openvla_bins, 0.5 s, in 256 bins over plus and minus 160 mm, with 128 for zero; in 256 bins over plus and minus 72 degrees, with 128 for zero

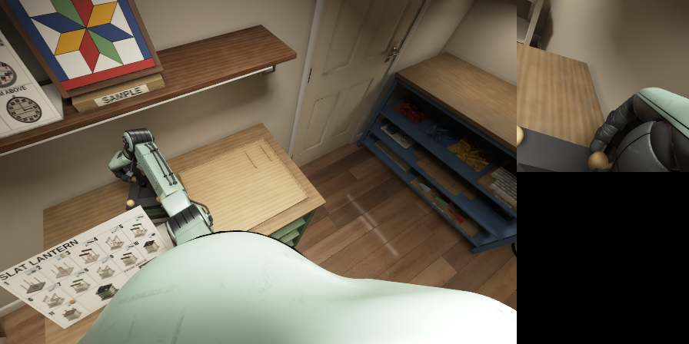R -507 24 881, 0 55 83, -99 -14 9, 18, tips 19 37 149, 31 74 151, 8 74 151, -13 48 79. Base. Camera 936, 0 -55 -83

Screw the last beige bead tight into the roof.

128 129 128 128 159 176 2 129 136 125 127 126 126 127 125 126 128 128 125 128 128 128
